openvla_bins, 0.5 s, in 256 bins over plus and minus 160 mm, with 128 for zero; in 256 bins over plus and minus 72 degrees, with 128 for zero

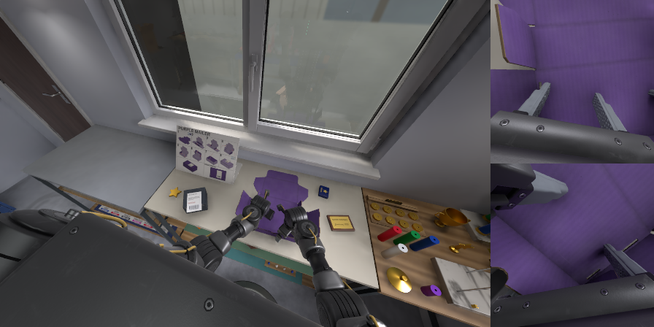R 202 348 833, -2 63 78, 74 -51 44, 106. L 105 272 897, 19 43 88, 82 43 -39, 75. Base. Camera 865, 0 -67 -74

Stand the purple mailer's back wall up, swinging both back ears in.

128 128 128 128 128 128 245 136 77 106 133 144 174 221 128 128 128
